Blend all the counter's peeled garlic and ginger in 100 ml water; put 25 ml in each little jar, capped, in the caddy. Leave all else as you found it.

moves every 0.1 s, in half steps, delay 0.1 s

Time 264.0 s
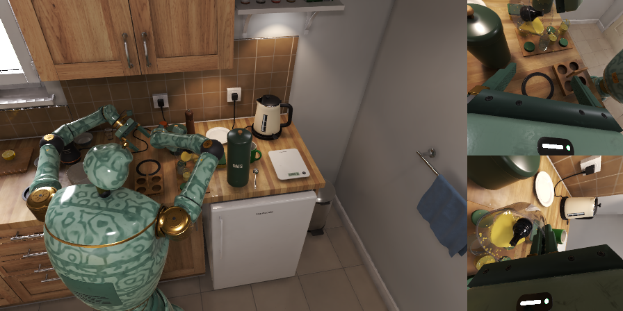C542 R455760568554555563536417542003e484713494 L395766564573563474470495405110e314730519

hold
hold
hold
hold
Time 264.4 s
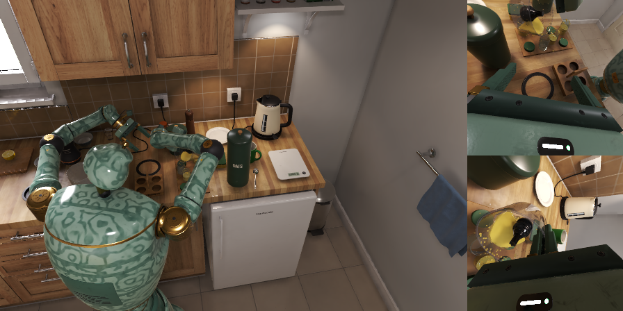C542 R455760568554555563536417542003e484713494 L395766564573563474470495405110e314730519

hold
hold
hold
hold
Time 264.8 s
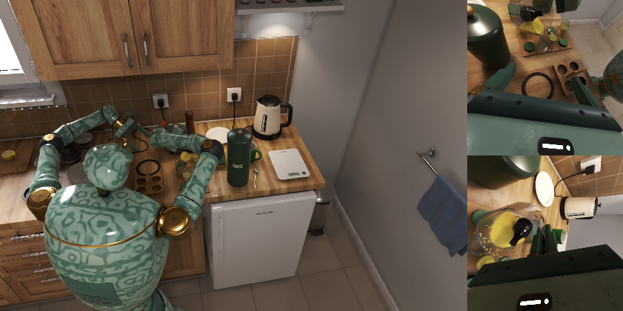C542 R455760568554555563536417542003e484713494 L395766564573563474470495405110e314730519

hold
hold
hold
hold
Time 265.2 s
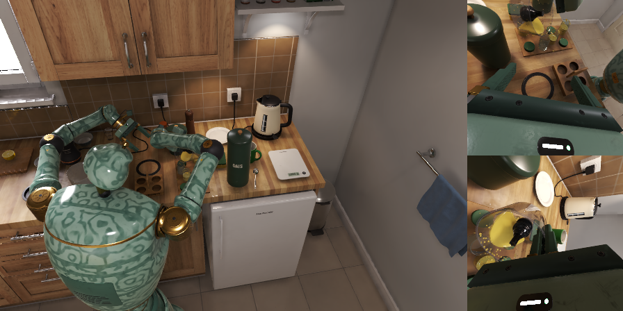C542 R455760568554555563536417542003e484713494 L395766564573563474470495405110e314730519

hold
R499500499
R500502497503500500500
R500502497506500497500
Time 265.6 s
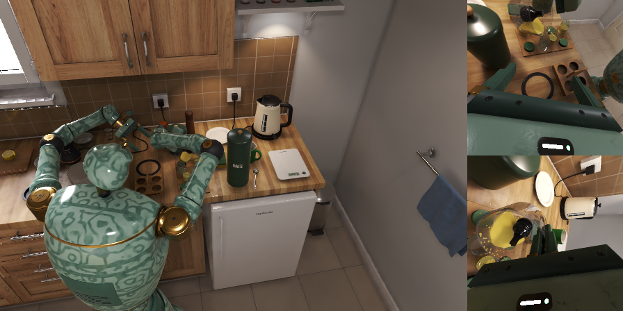C542 R455760568554555564536416542003e484713494 L395766564573563474470495405110e314730519

R499500496506500494500
R496498493506498494500
R494496491506498494500
R494496491510500493500
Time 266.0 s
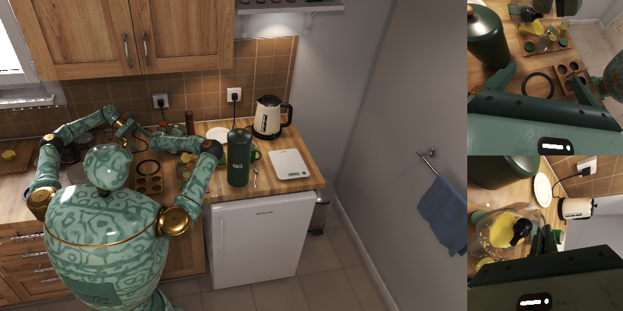C542 R455760567555550566532413538003e483713494 L395766564573563474470495405110e314730519

R493496490511500492500
R490494490510500490500
R492492491509502492500
R494494491509502492500
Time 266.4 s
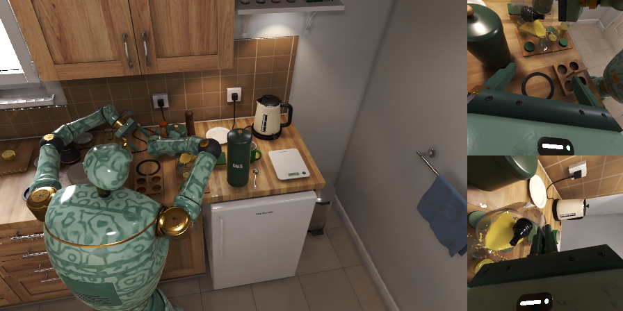C542 R453759565559542570527409532003e480712495 L395766564573563474470495405110e314730519

R494494491507500493500
R494494491506500494500
R496494493507500496500
R496496493507500496500
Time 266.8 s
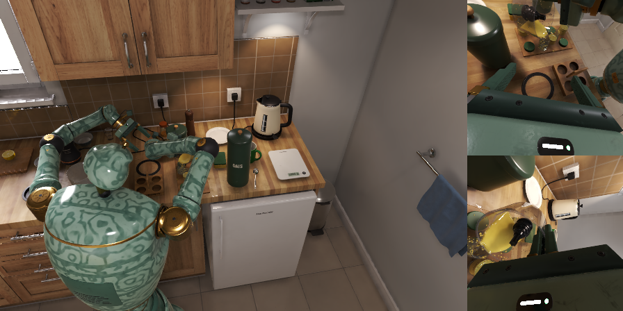C542 R452759564560535571523406527003e478712495 L395766564573563474470495405110e314730519

R496496493504500496500
R497496494504500496500
R497496497
hold
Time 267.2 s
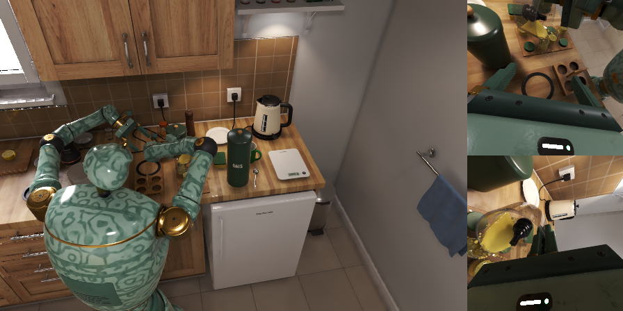C542 R451758563561532573521405524003e477711496 L395766564573563474470495405110e314730519

hold
hold
hold
R503500500497500503500
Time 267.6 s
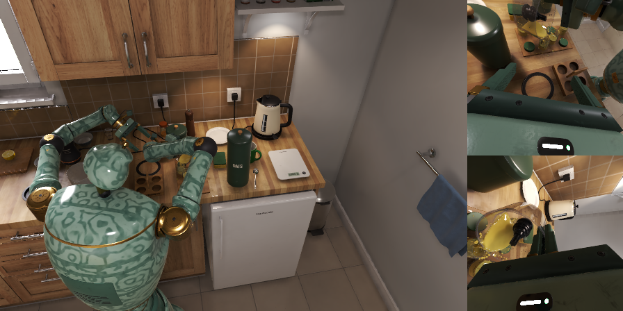C542 R451758563561532573521405524003e477711496 L395766564573563474470495405110e314730519

R507502504494500506500
R508502509491500508500
R508504509489500508500
R507504507489500508500
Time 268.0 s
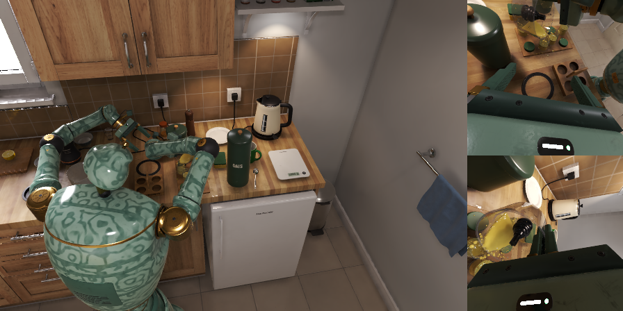C542 R453759565559540570526408530003e480712495 L395766564573563474470495405110e314730519

R506504506491500508500
R504502504494500506500
R504502501496500504500
hold
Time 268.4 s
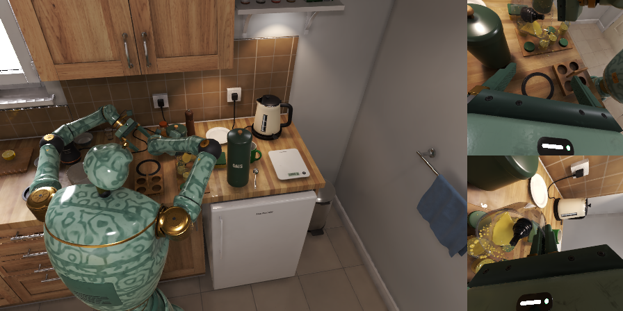C542 R454760566557546568530411535003e482713495 L395766564573563474470495405110e314730519

hold
R499496499
hold
hold
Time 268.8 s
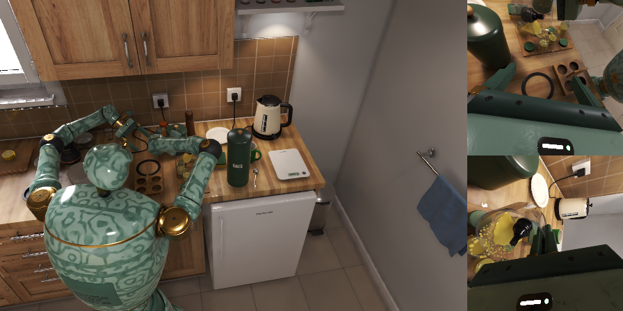C542 R454760566557546568530411535003e482713495 L395766564573563474470495405110e314730519

hold
hold
hold
hold
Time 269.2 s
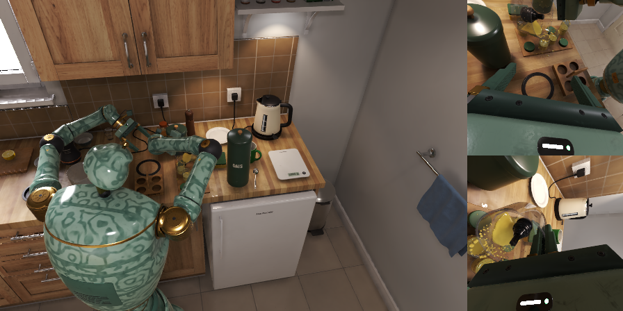C542 R454760566557546568530411535003e482713495 L395766564573563474470495405110e314730519

hold
hold
hold
hold
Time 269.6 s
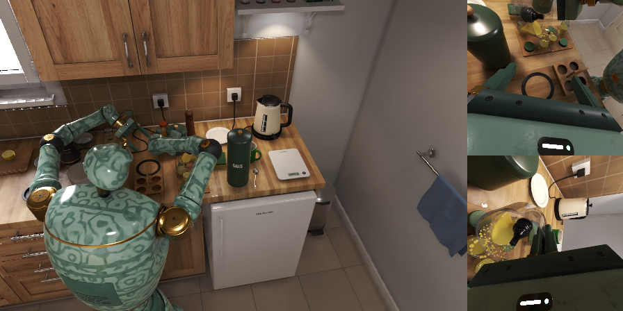C542 R454760566557546568530411535003e482713495 L395766564573563474470495405110e314730519

hold
hold
hold
hold
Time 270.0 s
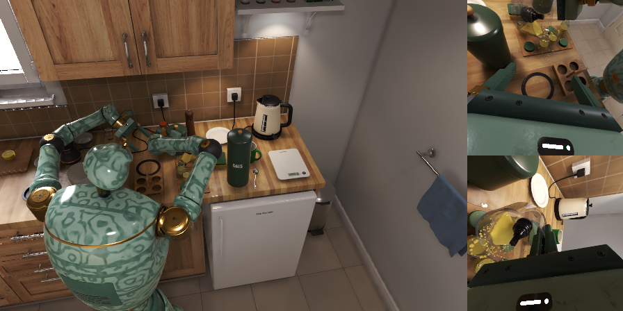C542 R454760566557546568530411535003e482713495 L395766564573563474470495405110e314730519

hold
hold
hold
hold
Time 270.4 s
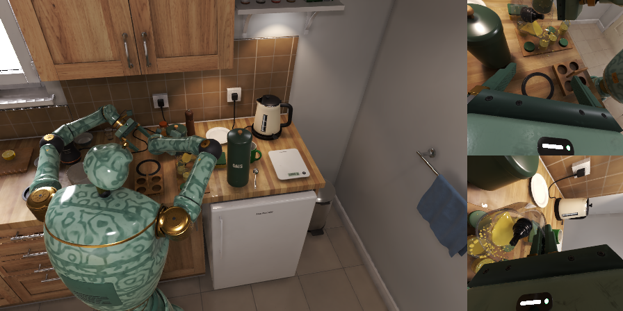C542 R454760566557546568530411535003e482713495 L395766564573563474470495405110e314730519

hold
hold
hold
hold
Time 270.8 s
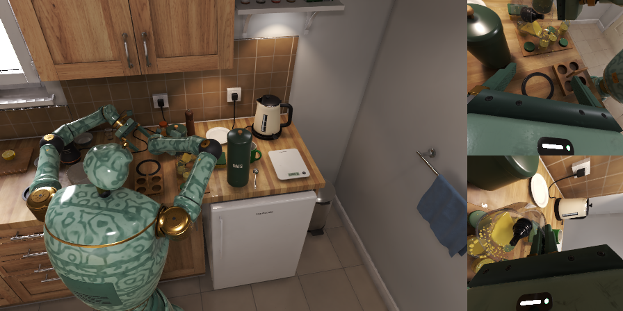C542 R454760566557546568530411535003e482713495 L395766564573563474470495405110e314730519

hold
hold
hold
hold
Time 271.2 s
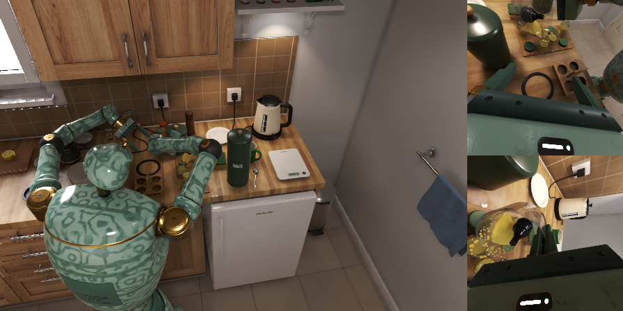C542 R454760566557546568530411535003e482713495 L395766564573563474470495405110e314730519

hold
hold
hold
hold
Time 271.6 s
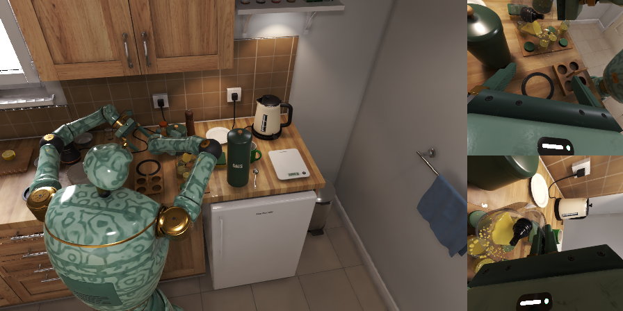C542 R454760566557546568530411535003e482713495 L395766564573563474470495405110e314730519

hold
hold
hold
hold
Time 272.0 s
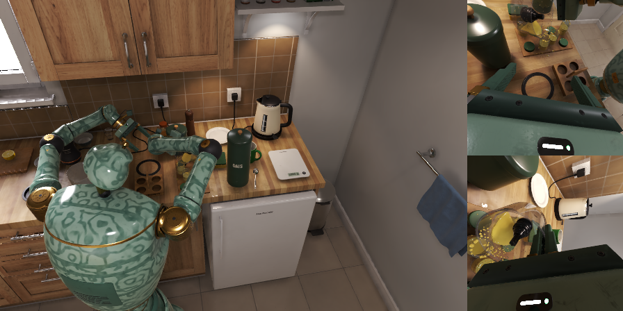C542 R454760566557546568530411535003e482713495 L395766564573563474470495405110e314730519

hold
hold
hold
hold
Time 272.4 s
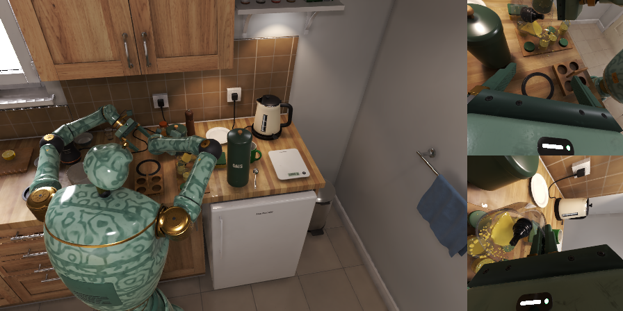C542 R454760566557546568530411535003e482713495 L395766564573563474470495405110e314730519

hold
hold
hold
hold
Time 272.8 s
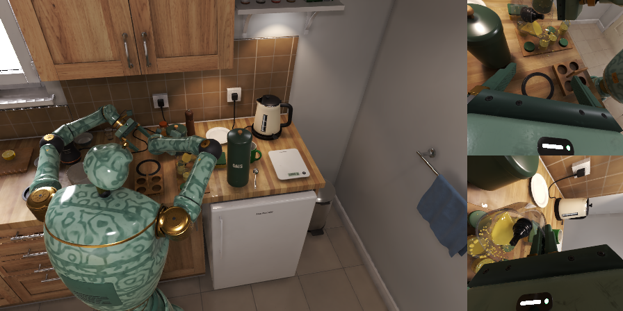C542 R454760566557546568530411535003e482713495 L395766564573563474470495405110e314730519

hold
hold
hold
hold
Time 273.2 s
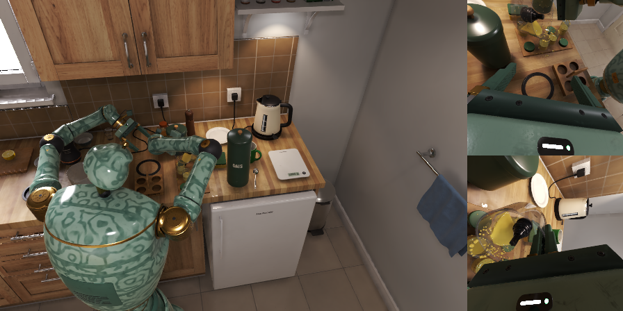C542 R454760566557546568530411535003e482713495 L395766564573563474470495405110e314730519

hold
hold
hold
hold
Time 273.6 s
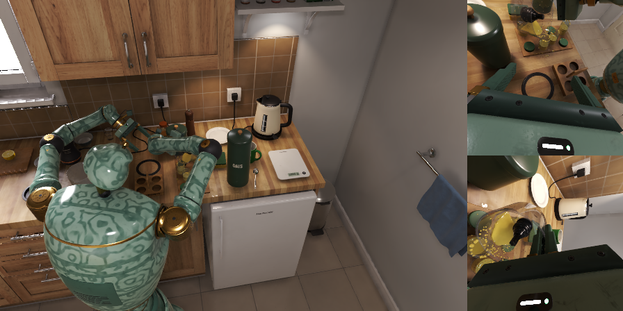C542 R454760566557546568530411535003e482713495 L395766564573563474470495405110e314730519

hold
hold
hold
hold
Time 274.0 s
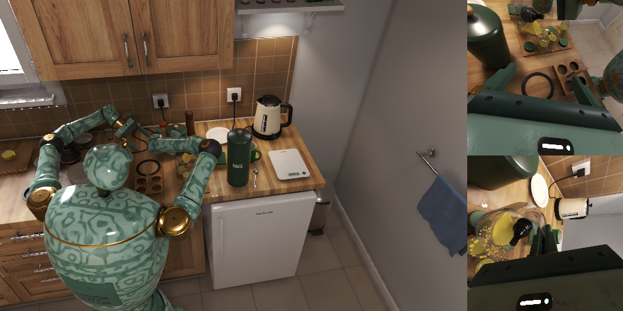C542 R454760566557546568530411535003e482713495 L395766564573563474470495405110e314730519

hold
hold
hold
hold
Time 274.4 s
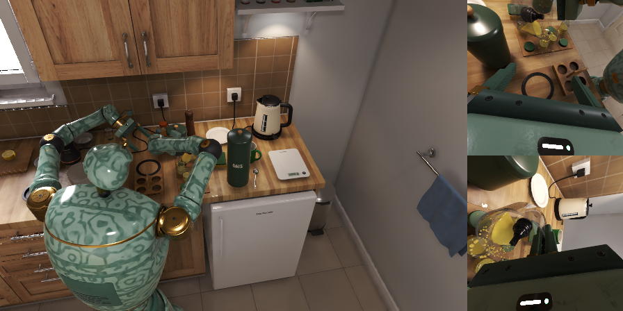C542 R454760566557546568530411535003e482713495 L395766564573563474470495405110e314730519

hold
hold
hold
hold
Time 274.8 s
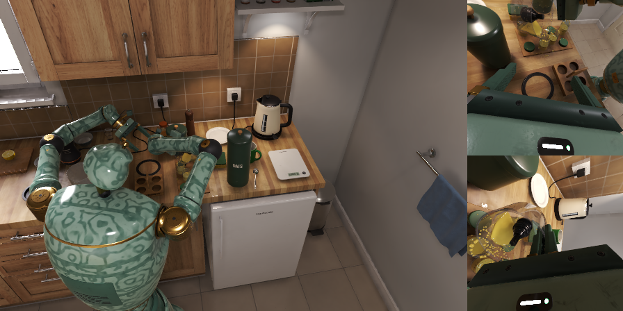C542 R454760566557546568530411535003e482713495 L395766564573563474470495405110e314730519

hold
hold
hold
hold
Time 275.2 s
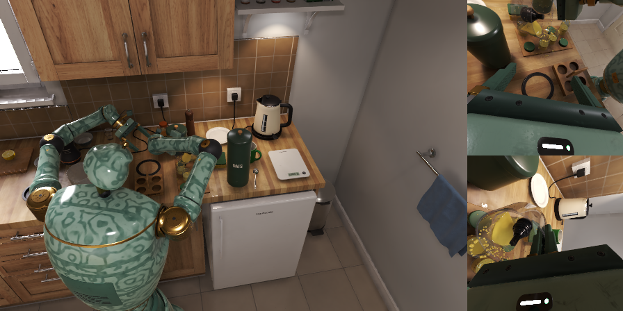C542 R454760566557546568530411535003e482713495 L395766564573563474470495405110e314730519

hold
hold
hold
hold
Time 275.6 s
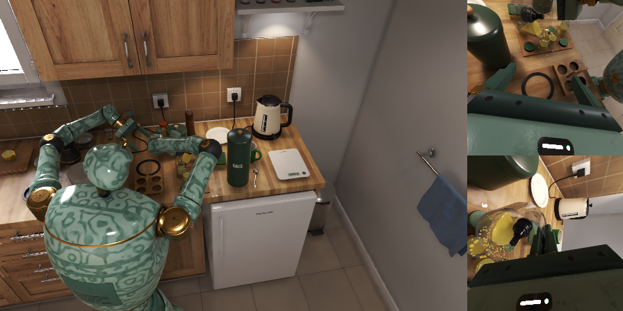C542 R454760566557546568530411535003e482713495 L395766564573563474470495405110e314730519

hold
hold
hold
hold
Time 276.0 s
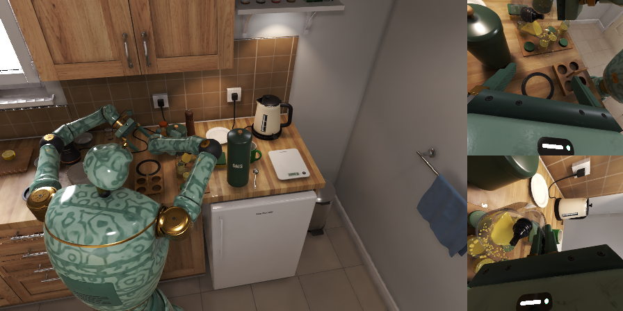C542 R454760566557546568530411535003e482713495 L395766564573563474470495405110e314730519

hold
hold
hold
hold
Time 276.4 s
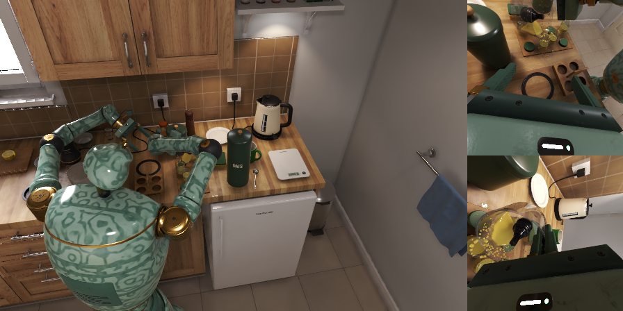C542 R454760566557546568530411535003e482713495 L395766564573563474470495405110e314730519

hold
hold
hold
hold
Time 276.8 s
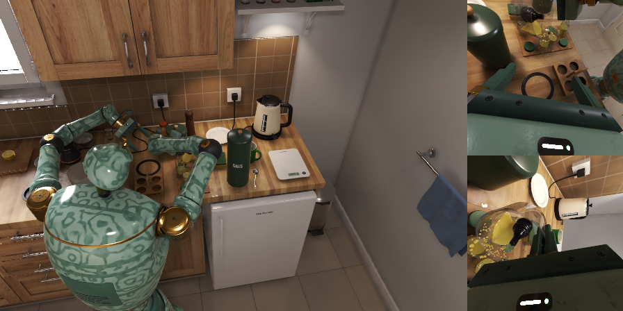C542 R454760566557546568530411535003e482713495 L395766564573563474470495405110e314730519

hold
hold
hold
hold
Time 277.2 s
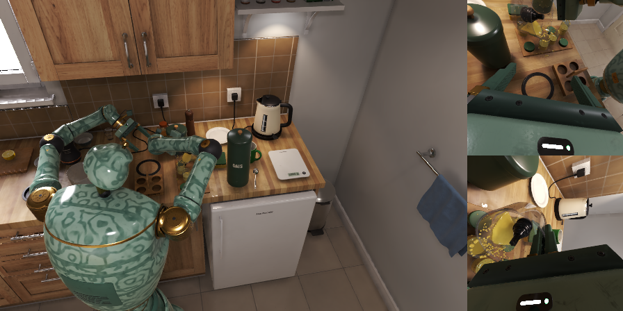C542 R454760566557546568530411535003e482713495 L395766564573563474470495405110e314730519

hold
hold
hold
hold
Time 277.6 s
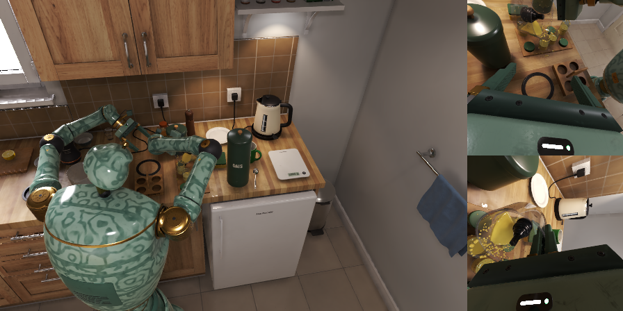C542 R454760566557546568530411535003e482713495 L395766564573563474470495405110e314730519

hold
hold
hold
hold
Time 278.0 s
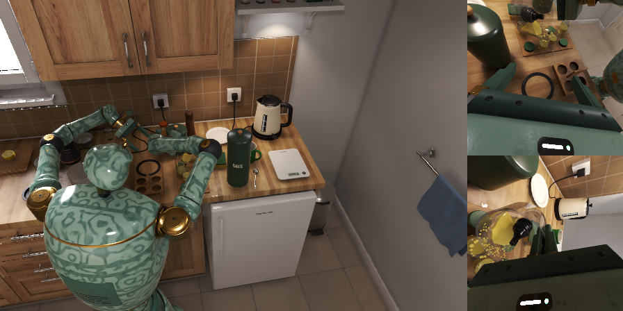C542 R454760566557546568530411535003e482713495 L395766564573563474470495405110e314730519

hold
hold
hold
hold
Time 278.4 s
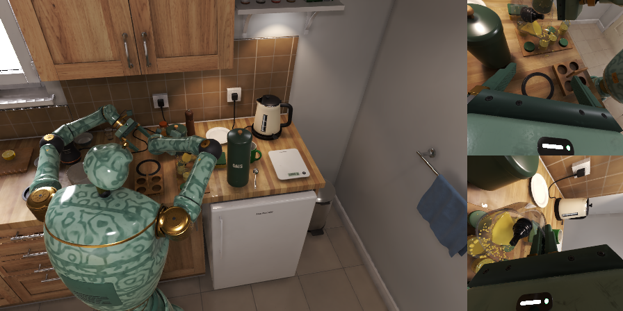C542 R454760566557546568530411535003e482713495 L395766564573563474470495405110e314730519

hold
hold
hold
hold
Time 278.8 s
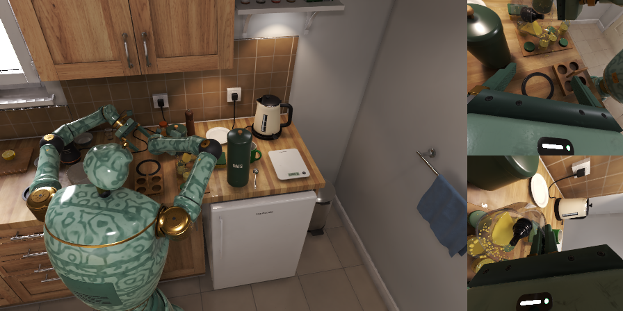C542 R454760566557546568530411535003e482713495 L395766564573563474470495405110e314730519

hold
hold
hold
hold
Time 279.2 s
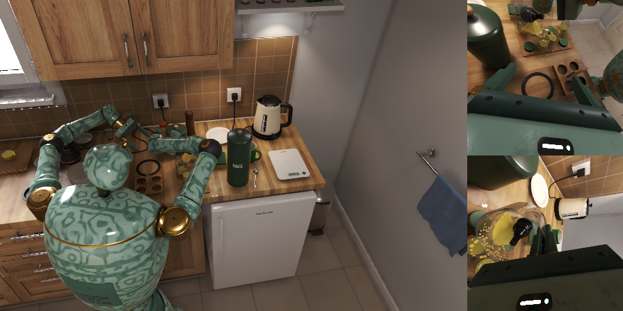C542 R454760566557546568530411535003e482713495 L395766564573563474470495405110e314730519

hold
hold
hold
hold
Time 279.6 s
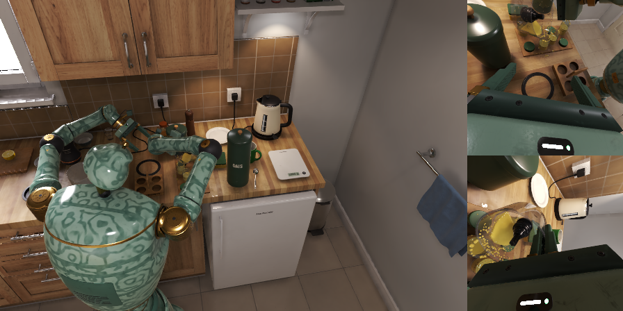C542 R454760566557546568530411535003e482713495 L395766564573563474470495405110e314730519

hold
hold
hold
hold
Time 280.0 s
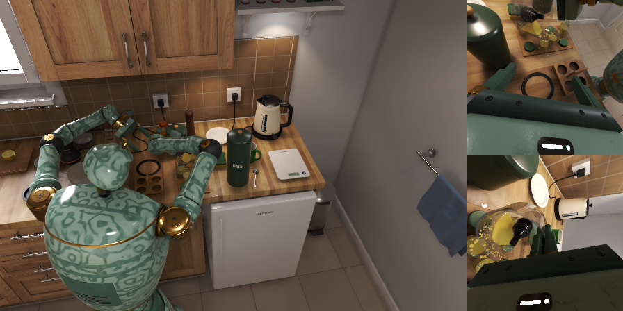C542 R454760566557546568530411535003e482713495 L395766564573563474470495405110e314730519

hold
hold
hold
hold
